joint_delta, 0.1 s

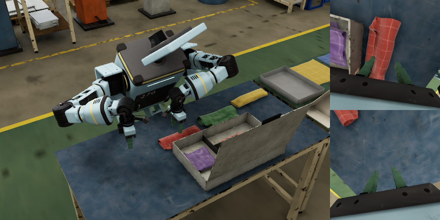R joints 128 68 -78 118 101 -105 -23, 432 -334 171, 0 0 -100, 97 -26 0, 39. L joints 140 8 -105 114 103 -72 10, 366 -22 74, 1 1 -100, -100 3 -1, 55. Torso joints 340. Base. Camera 1538 -817 1272, -68 42 -61, 53 85 -1

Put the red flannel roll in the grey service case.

L480495482500474514509500 B500500500
